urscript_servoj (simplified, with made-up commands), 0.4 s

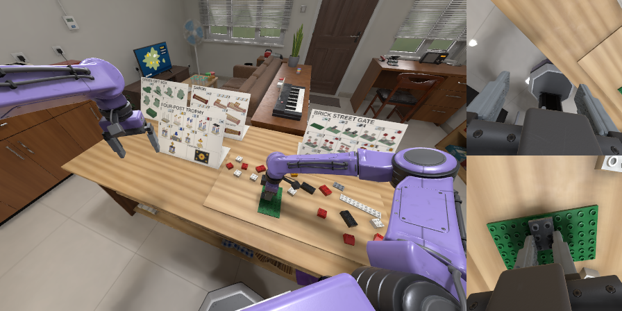R joints 107 58 51 111 -69 -76 12, 457 -273 45, -1 0 -100, 85 -52 -1, 25. L joints 149 8 21 77 9 -90 45, 560 178 334, 0 0 -100, 0 -100 0, 94. Torso joints 713. Base. Camera 129 -21 672, 69 -18 -70, -25 -97 0
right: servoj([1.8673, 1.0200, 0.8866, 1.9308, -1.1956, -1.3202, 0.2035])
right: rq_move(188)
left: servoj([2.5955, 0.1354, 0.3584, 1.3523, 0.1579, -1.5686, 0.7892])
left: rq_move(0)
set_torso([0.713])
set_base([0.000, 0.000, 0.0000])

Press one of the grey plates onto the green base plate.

right: servoj([1.8517, 1.0116, 0.8822, 1.9192, -1.2104, -1.2979, 0.1965])
right: rq_move(255)
left: servoj([2.5924, 0.1345, 0.3586, 1.3484, 0.1588, -1.5703, 0.7893])
